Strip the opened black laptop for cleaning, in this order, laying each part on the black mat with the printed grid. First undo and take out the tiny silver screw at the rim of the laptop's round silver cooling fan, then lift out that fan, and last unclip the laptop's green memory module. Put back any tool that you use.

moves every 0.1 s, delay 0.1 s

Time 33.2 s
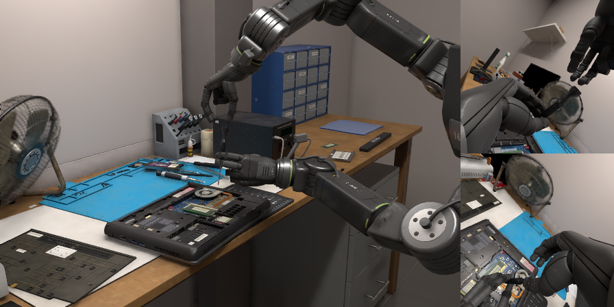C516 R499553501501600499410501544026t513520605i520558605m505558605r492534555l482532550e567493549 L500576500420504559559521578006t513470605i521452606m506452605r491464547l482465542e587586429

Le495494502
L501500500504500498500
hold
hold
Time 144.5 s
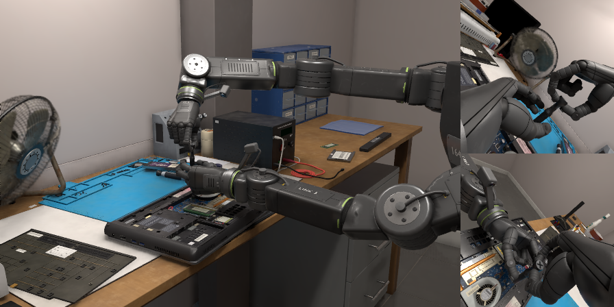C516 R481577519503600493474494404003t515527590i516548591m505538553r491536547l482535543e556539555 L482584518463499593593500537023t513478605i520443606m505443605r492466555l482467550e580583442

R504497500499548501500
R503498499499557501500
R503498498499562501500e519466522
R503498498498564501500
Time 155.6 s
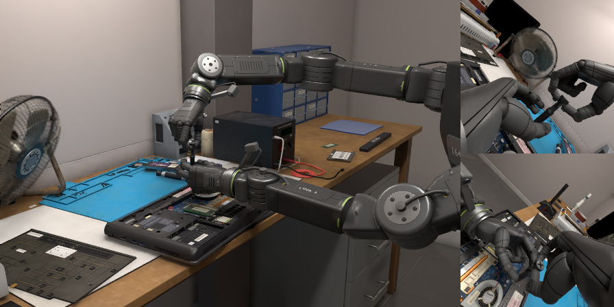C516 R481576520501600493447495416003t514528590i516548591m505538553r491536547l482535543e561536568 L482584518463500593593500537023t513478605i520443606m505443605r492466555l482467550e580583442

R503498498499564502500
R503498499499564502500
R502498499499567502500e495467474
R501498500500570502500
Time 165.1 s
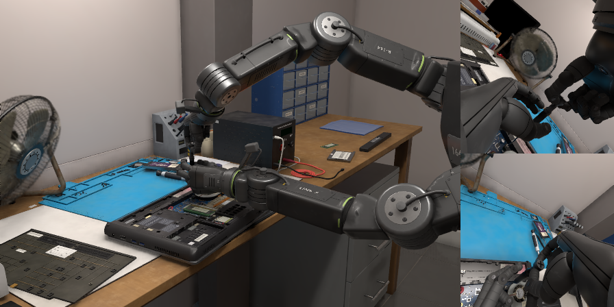C516 R482577520493600504460493591002t516528589i515548591m505538553r491536547l482535542e558515534 L483584518463499593593500537023t513478605i520443606m505443605r492466555l482467550e580583442

R501502500500466500500
R502502499500453499500e510496554
R502502499500447499500e510510567
R502501498499445500500e510526572
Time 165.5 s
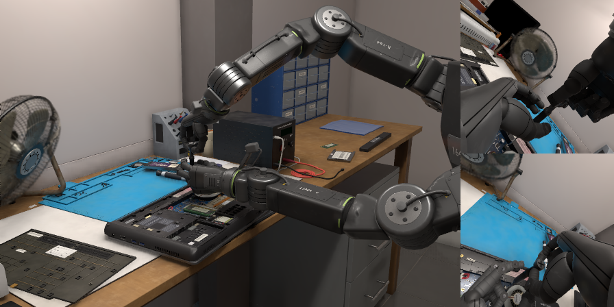C516 R482578520492600502430493571002t516528589i515548591m505538553r491536547l482535543e560512543 L483583518463499593593500537023t513478605i520443606m505443605r492466555l482467550e580583442

R501501499499447501500e510532564
R500500500499462501500
R501500500500479501500
hold
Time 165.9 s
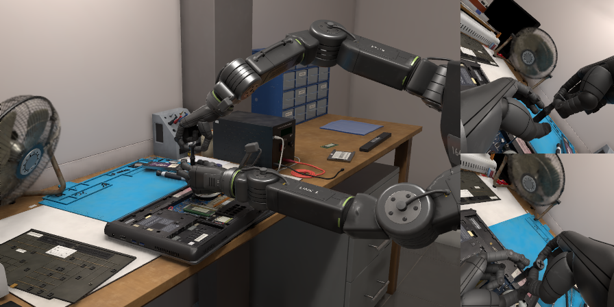C516 R482578520493600497404494526002t517528589i515548591m505538553r491536547l482535543e563519564 L482584518463500593593500537023t513478605i520443606m505443605r492466555l482467550e580583442

hold
R501501500
R501499500
hold
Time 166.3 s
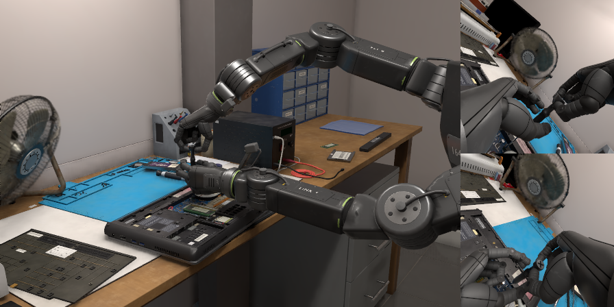C516 R482578520492600497403493522003t516528589i515548591m505538553r491536547l482535542e564520566 L482584518463499593593500537023t513478605i520443606m505443605r492466555l482467550e580583442

R501497499
hold
R501496499
R501495499
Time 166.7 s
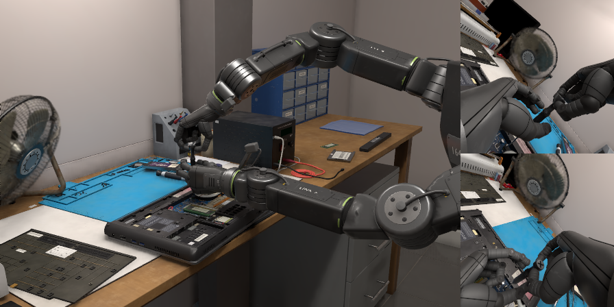C516 R482578520492600497403493522003t516528589i515548591m505538553r491536547l482535542e564520566 L482584518463499593593500537023t513478605i520443606m505443605r492466555l482467550e580583442

R501495499
R501494499
R502494499
hold
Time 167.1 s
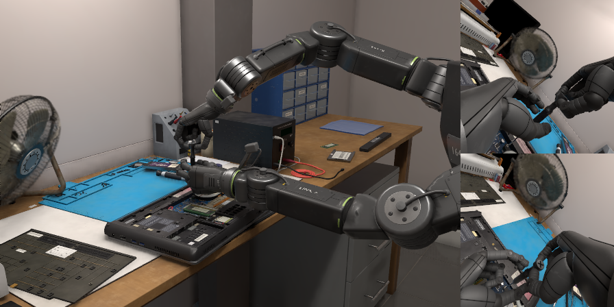C516 R482576520492600497403493522003t516528589i515548591m505538553r491536547l482535542e564520566 L482584518463499593593500537023t513478605i520443606m505443605r492466555l482467550e580583442

hold
hold
hold
R495490515500495500500
R490482529500489500500 L503498496
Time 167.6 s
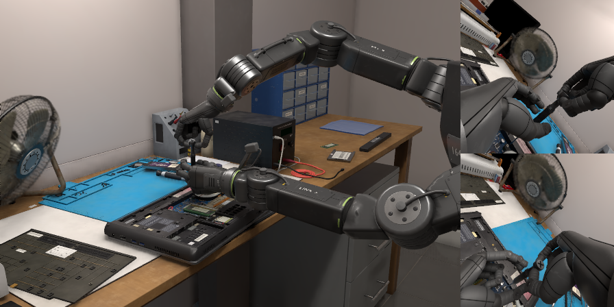C516 R482576520492600497403493522003t516528589i515548591m505538553r491536547l482535542e564519566 L482584518463499593593500537023t513478605i520443606m505443605r492466555l482467550e580583442

R491480537499484499500t500513494 L508495481499500501500
R496485536497480499500 L512494466497500502500
R507491525495479498500 L510496464492500504500e496500452
R515496516494478497500 L504498473486500507500e497497470
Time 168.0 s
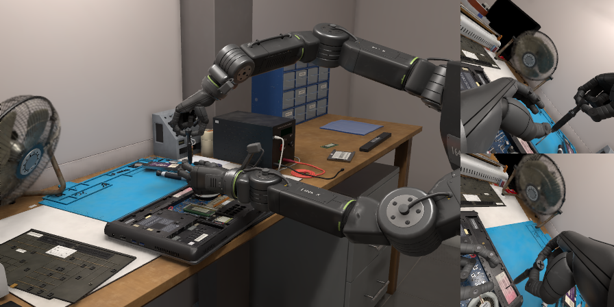C516 R479571530494600495400495507002t515528589i515549591m505538553r491536547l482535543e567521573 L484583514463500593593502537023t513478605i520443606m505443605r492466555l482467550e580583435

R522500510493479496500 L498499487482499509500
R524501508493479495500 L494500494481499511500
R525502506492479494500 L493500497481499511500e496493504
R526502505492479494500 L492501497481499511500
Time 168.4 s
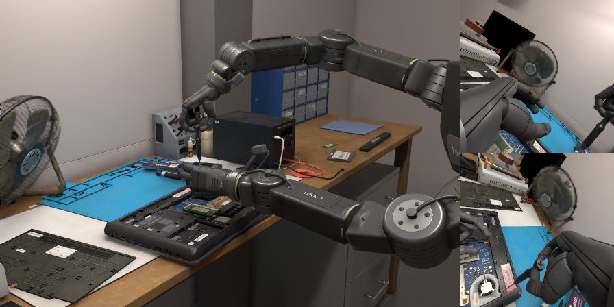C516 R485570534501599487402498483002t514528589i515549591m505538553r491536547l482535542e573525582 L484583507461513591592516536023t513478605i520443606m505443605r492466555l482467550e579582427

R526502505492479494500 L492500497481499511500
R526502505492479494500 L492500498481499511500
R526502505492479494500 L493500498481498511500e493486504
R526502504492478493500 L493501498481498511500e492483503
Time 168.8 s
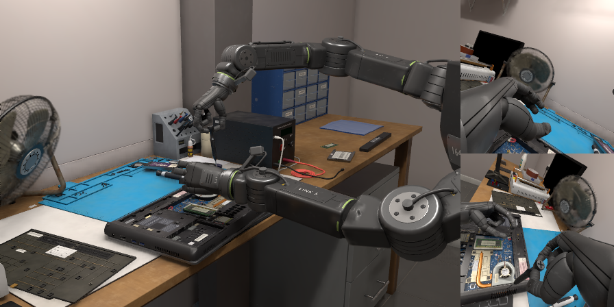C516 R493571536511597480409502460002t514528589i515549591m505538553r491536547l482535542e576530588 L481584506458528586588535532023t513478605i520443606m505443605r492466555l482467550e577579428

R526503505492478493500 L493500498481498511500e491481504
R526502504492478494500 L492501498481499511500e492483506
R526502504492479494500 L492501498481499511500e494485508
R526502504492479494500 L493501498481499510500e495488509
